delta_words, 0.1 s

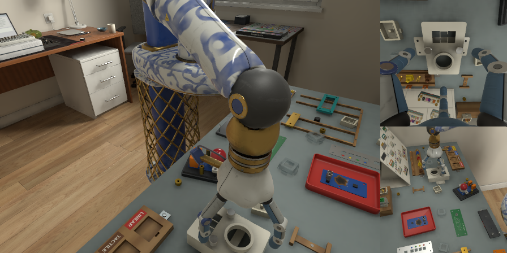R 80 387 264, -1 100 1, 91 1 42, 121, tips 0 -69 147, 59 34 147, -59 34 146. Base. Camera 480, -1 56 83, 100 2 0

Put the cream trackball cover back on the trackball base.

R down 2 tipaway 0 open 1t500500499i500501499m499500500 B500500500
